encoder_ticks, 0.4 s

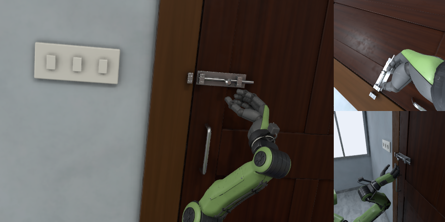R joints 123 35 102 -101 73, 280 -439 1167, 92 2 40, -9 -97 24, 35, tips 15 22 124, 21 72 125, 4 71 125, -13 72 121. Torso joints 108. Camera -209 568 1369, 56 -80 -23, -80 -59 10
3443,2441,3209,901,2877,35,15,22,124,21,72,125,4,71,125,-13,72,121,108

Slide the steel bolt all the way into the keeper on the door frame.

3503,2412,3121,928,2850,35,15,23,124,20,73,125,4,71,125,-13,72,121,108
